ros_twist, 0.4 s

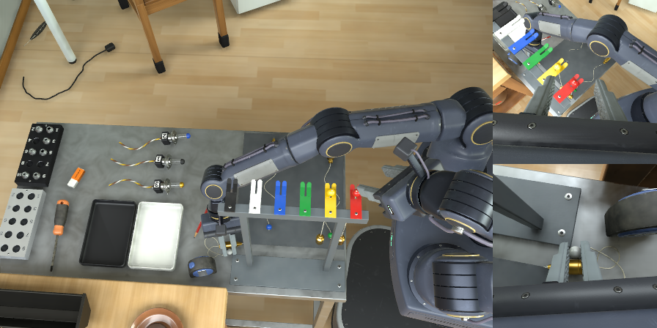R 580 154 21, -20 45 -87, 91 41 0, 14. L 279 118 518, 50 -40 -77, -62 -78 0, 50. Camera 370 551 1370, 15 -43 -89, -97 -24 -5

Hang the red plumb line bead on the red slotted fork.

right_twist: {linear: {x: 0.002, y: -0.006, z: 0.018}, angular: {x: 0.00, y: 0.00, z: 0.00}}
right_gripper: {position: 0.000}
left_twist: {linear: {x: 0.000, y: 0.000, z: 0.000}, angular: {x: 0.00, y: 0.00, z: 0.00}}
left_gripper: {position: 0.050}
